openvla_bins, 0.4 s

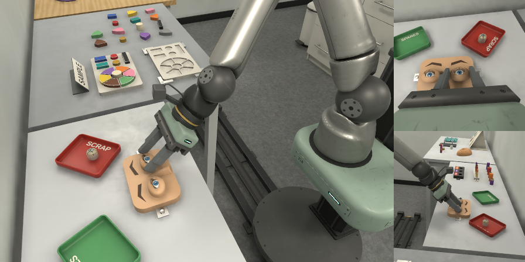R -109 60 639, -66 69 28, -37 -63 68, 47. Camera 513, 0 -73 -68

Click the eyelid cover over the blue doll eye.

129 129 129 129 128 128 143
